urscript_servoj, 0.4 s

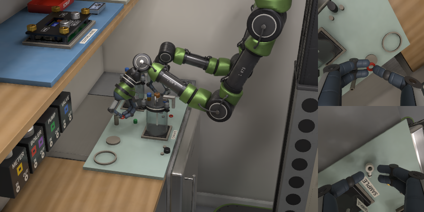R joints -7 6 99 -16 -79 -149, 532 -186 46, -14 6 -99, -89 42 15, 26, tips 0 -22 129, 12 21 131, -12 21 130. L joints -8 15 102 -36 -86 -134, 601 223 148, 9 8 -99, 69 71 12, 6, tips 0 12 129, 12 -11 131, -12 -12 130. Torso joints 699. Base. Camera 124 1795 1117, 18 -85 -49, -98 -21 0
servoj([-0.1210, 0.1129, 1.7307, -0.2874, -1.3740, -2.5933]) # right
rq_move(202) # right
set_thumb([0.000, -0.022, 0.129]) # right
set_index([0.012, 0.021, 0.131]) # right
set_middle([-0.012, 0.021, 0.130]) # right
servoj([-0.1475, 0.2612, 1.7864, -0.6329, -1.4990, -2.3337]) # left
rq_move(242) # left
set_thumb([0.000, 0.012, 0.129]) # left
set_index([0.012, -0.011, 0.131]) # left
set_middle([-0.012, -0.012, 0.130]) # left
set_torso([0.699])
set_base([0.000, 0.000, 0.0000])

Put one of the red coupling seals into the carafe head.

rq_move(203) # right
servoj([-0.2212, 0.1542, 2.1195, -0.4615, -1.5683, -2.6562]) # left
rq_move(255) # left
set_thumb([0.000, 0.010, 0.127]) # left
set_index([0.012, -0.009, 0.129]) # left
set_middle([-0.012, -0.009, 0.129]) # left
set_base([0.000, 0.000, -0.0001])
